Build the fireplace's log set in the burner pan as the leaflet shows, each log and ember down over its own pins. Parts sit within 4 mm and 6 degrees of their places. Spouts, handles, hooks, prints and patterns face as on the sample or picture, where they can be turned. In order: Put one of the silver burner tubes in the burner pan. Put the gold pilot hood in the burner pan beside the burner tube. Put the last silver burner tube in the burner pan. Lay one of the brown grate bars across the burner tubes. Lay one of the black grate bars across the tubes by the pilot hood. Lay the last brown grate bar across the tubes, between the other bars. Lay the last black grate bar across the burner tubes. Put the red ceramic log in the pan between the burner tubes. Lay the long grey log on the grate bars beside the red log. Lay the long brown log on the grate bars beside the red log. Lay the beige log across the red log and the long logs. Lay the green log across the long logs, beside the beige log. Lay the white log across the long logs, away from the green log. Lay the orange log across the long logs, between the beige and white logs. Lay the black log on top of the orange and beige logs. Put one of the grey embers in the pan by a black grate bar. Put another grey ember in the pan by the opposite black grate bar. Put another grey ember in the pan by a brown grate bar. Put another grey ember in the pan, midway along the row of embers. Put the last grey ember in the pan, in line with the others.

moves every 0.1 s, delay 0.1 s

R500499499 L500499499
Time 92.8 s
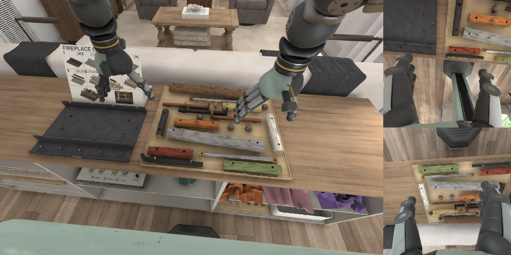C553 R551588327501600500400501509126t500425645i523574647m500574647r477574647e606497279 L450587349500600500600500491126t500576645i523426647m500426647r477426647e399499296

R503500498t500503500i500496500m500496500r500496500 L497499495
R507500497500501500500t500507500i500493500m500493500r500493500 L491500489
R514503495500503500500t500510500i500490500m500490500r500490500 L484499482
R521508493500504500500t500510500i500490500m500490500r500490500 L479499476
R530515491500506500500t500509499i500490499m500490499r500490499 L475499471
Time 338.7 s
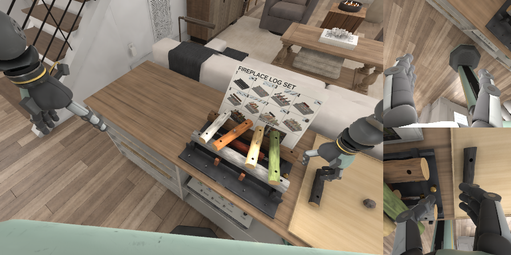C553 R622652311499600499581500442049t500466645i523532647m500532647r477532647e644550248 L421588319500600500600500492126t500576645i523426647m500426647r477426647e369511268

R527525485e501511488
R519519489e501509491
R513514492
R507509495
R502504497
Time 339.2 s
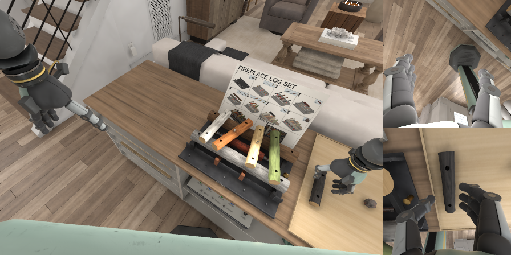C553 R634663305500600499582500443049t500466645i523532647m500532647r477532647e645553243 L421587319500600500600500492126t500576645i523426647m500426647r477426647e369511268

R500501499
hold
hold
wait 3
R498499500
hold
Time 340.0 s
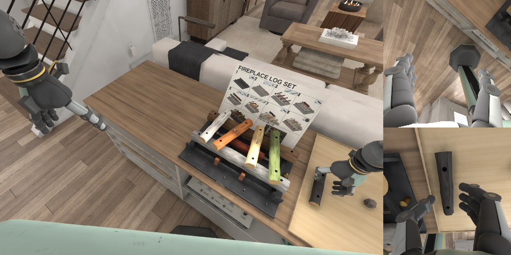C553 R634664305500600499582500443049t500466645i523532647m500532647r477532647e645553243 L421587319500600500600500492126t500576645i523426647m500426647r477426647e369511268

hold
R499499499
hold
Rt500502500i500498500m500498500r500498500
R499503499t500504499
R499508499t500508498i500496499m500496499r500496499
R499515499t500502500i500499500m500499500r500499500
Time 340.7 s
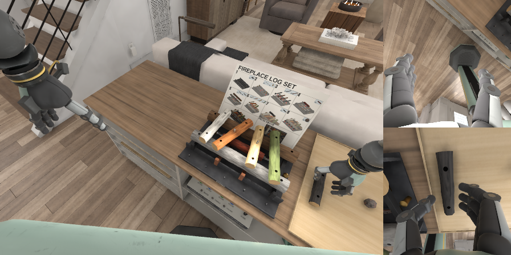C553 R633665305500600499582500443043t500469645i523530646m500530647r477530647e645553244 L421587319500600500600500492126t500576645i523426647m500426647r477426647e369511268

R499521499m500499500r500499500
R500521499
R500517499
R499511499t500499500
R499505499
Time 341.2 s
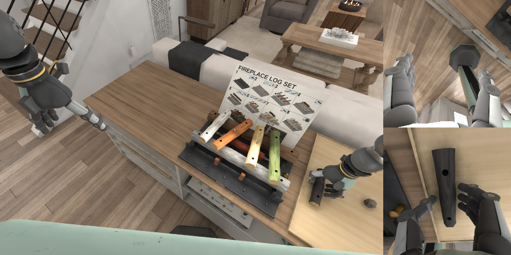C553 R633675305500600499582499443042t500469645i523530647m500529647r477530647e644556249 L421587319500600500600500492126t500576645i523426647m500426647r477426647e369511268

R500501499
hold
hold
Rt500502500i500498500m500498500r500498500
R499499500t500506500i500495500m500495500r500495500
Rt500509500i500492500m500491500r500491500
